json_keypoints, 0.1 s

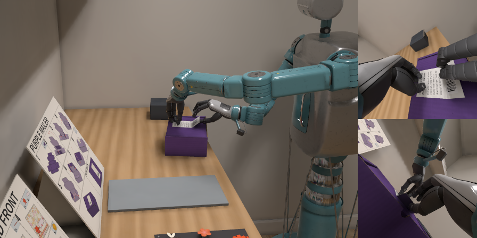R 539 1 110, 76 -34 -55, 59 1 81, 18, tips 16 29 124, 21 62 125, 4 62 125. L 627 -2 93, -4 -7 -100, -48 88 -4, 14, tips 17 -33 123, 21 -63 125, 5 -61 124. Base. Camera 638 1548 627, -1 -95 -32, -100 1 2
{"right": {"points": [447.8, 41.2, 176.0, 528.2, 0.5, 94.5, 550.6, 1.0, 125.1], "thumb": [15.9, 29.1, 124.2], "index": [21.4, 62.1, 125.4], "middle": [3.5, 61.9, 125.1]}, "left": {"points": [631.7, 5.8, 212.9, 618.6, 12.5, 92.6, 634.7, -17.2, 93.9], "thumb": [16.9, -33.0, 123.3], "index": [21.0, -62.9, 124.8], "middle": [4.5, -60.7, 124.3]}, "base": [0.0, 0.0, 0.000]}

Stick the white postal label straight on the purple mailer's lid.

{"right": {"points": [445.0, 41.3, 177.3, 526.2, 0.7, 96.9, 546.5, 1.2, 124.6], "thumb": [11.9, 33.1, 124.2], "index": [21.4, 62.2, 125.4], "middle": [3.5, 62.0, 125.1]}, "left": {"points": [637.1, 6.2, 204.9, 621.9, 16.4, 84.5, 641.3, -19.4, 86.0], "thumb": [11.8, -30.8, 124.5], "index": [21.0, -63.0, 124.9], "middle": [3.5, -69.7, 127.3]}, "base": [0.1, 0.1, 0.000]}
